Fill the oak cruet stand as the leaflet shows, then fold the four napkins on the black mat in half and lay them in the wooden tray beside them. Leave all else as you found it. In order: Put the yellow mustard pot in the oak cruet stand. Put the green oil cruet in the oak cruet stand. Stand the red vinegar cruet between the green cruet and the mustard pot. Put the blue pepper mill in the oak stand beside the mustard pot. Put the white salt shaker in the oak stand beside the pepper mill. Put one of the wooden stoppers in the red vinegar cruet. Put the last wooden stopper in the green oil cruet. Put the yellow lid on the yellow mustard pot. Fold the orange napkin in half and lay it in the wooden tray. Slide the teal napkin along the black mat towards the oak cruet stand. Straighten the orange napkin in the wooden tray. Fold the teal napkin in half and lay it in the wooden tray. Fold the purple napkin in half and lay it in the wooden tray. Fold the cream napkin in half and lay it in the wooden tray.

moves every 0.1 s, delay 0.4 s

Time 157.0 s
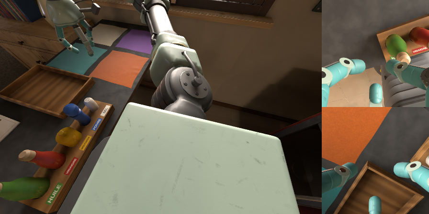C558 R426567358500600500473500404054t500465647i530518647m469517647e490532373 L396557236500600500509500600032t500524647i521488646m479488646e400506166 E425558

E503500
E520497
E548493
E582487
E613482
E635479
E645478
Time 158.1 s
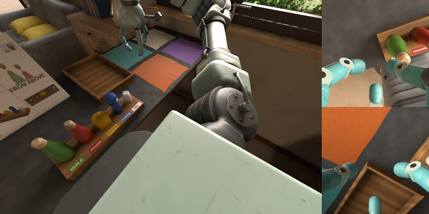C555 R473572375500600500442500418054t500465647i530518647m469517647e539537368 L404562271500600500542500591032t500524647i521488646m479488646e384512203 E455553

hold
hold
hold
hold
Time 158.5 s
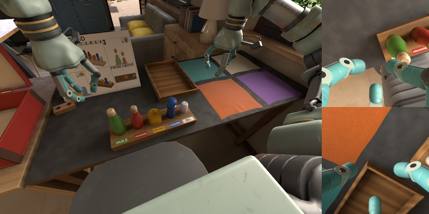C550 R560570365500600500406500465054t500465647i530518647m469517647e610536322 L443560318500600500586500551032t500524647i521488646m479488646e389510273 E485549

hold
hold
hold
B500498500
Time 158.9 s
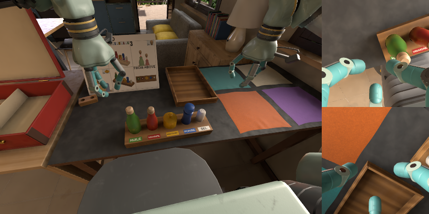C548 R582568351500600500402500482054t500465647i530518647m469517647e624534301 L459558325500600500594500535032t500524647i521488646m479488646e398508290 E490548

B500491500
B501482500
B502473499
B502465499
B502458499
B503451499
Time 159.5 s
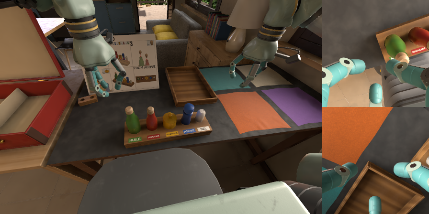C548 R585568352501600500402501482054t500465647i530518647m469517647e628534301 L462558325501600501594499535032t500524647i521488646m479488646e402508291 E490548

B503445498
B503441498
B504437499
B504435499
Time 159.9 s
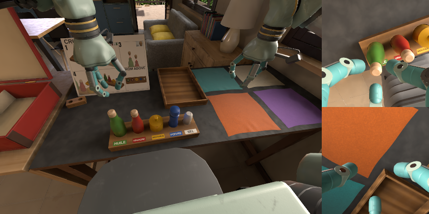C549 R587570351500600500402500481054t500465647i530518647m469517647e630535300 L465560323500600500593500536032t500524647i521488646m479488646e404510289 E490548

B504434498
B503435498
B503436498
B503439499
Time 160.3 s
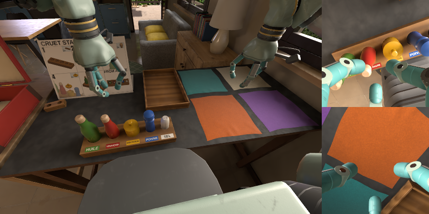C548 R586568351500600500402500482054t500465647i530518647m469517647e629534300 L464558324500600500594500535032t500524647i521488646m479488646e403508289 E490548

B503443499
B503448499
B503455498
B502462499
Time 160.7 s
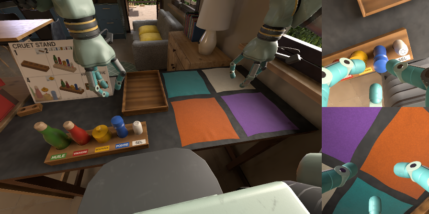C549 R586573352500600500402500482054t500465647i530518647m469517647e628539301 L464563325500600500594500535032t500524647i521488646m479488646e402513290 E490548

B502470499
B501478500
B501487500
hold
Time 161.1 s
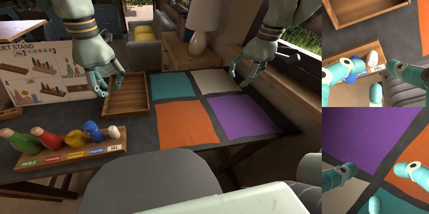C549 R585569351500600500401500483054t500465647i530518647m469517647e626534299 L462559325500600500594500534032t500524647i521488646m479488646e400509291 E490548

hold
hold
hold
hold
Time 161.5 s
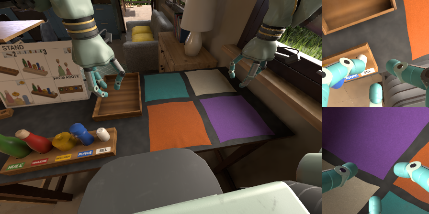C548 R580569349500600500402500482054t500465647i530518647m469517647e621534298 L457559323500600500594500535032t500524647i521488646m479488646e395509289 E490548

hold
hold
hold
R495499496500499500500t500502500i498498500m502499500 L502501501500501500500t500502500i502499500m499499500
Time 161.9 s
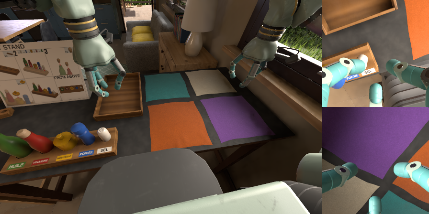C548 R581568352500600500402500482054t500465647i530518647m469517647e623533301 L458558325500600500594500535032t500524647i521488646m479488646e397508291 E490548

R492501492500498500500t500502499i497498499m503499499 L507503504500503500500t500506500i505497500m495497500
R485505485500496500500t500507498i492495497m509495497 L515508511500507500500i505497500
R477509478500494500500t500502499i498499499m503499499 L522512517500511500500
R468512471500491500500t500506499i493496498m507496498 L529517523500514500500
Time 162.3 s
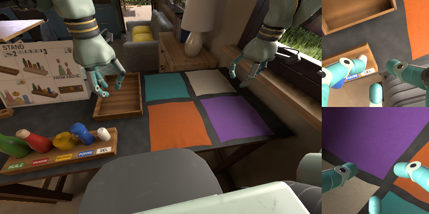C548 R580568352500600500402500482054t500466647i530518647m470517647e622533301 L457558325500600500594500535032t500525647i521488646m479488646e396508290 E490548

R462514467500489500500t500500501i501500501m499501501 L535521527500517500500
R459515464500488500500t500503500i496498500m504498500 L538523529500518500500
R458515462500488500500t500498501i502501501m497501501 L540523530501519500500
R458516461500488500500i502501501m498501501 L540523531501519499500
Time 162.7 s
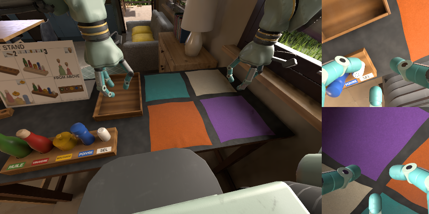C548 R574571346500600500403500476042t500470645i525515645m475514645e622535301 L464561330500600500597500526043t500530647i526485647m474485647e403509296 E490548

R458516461500488501500 L540523531501520499500
R458516462500488501500 L540524531501520499500
R458516462500488501500 L540524530501519500500
R458516462499488500500 L540524530501519500500
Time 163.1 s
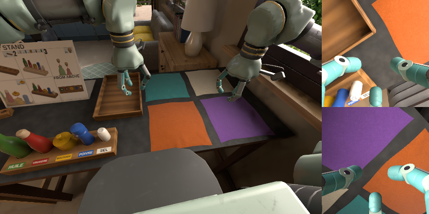C548 R561576334501600500407501463041t500471646i524514646m476514646e620539305 L476569340500600500600500505044t500530647i526485647m474485647e416513304 E490548

R458516462500488500500 L540524530500519500500
R459517463499489500500 L538524528500518500500
R461518466500490501500 L535524525501515500500
R465519471499492501500 L530525519501512499500
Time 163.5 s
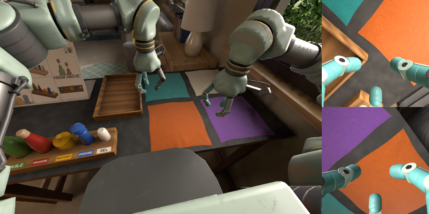C548 R547582322500600501413501451043t500470646i526515646m474515646e613542312 L489577351500600500599500483044t500530647i526485647m474485647e432518310 E490548

R469521477500494501500 L525527514501508499500
R473523483 L520528508
R476525488500498500500 L517529504501502500500
R479526491 L516529502
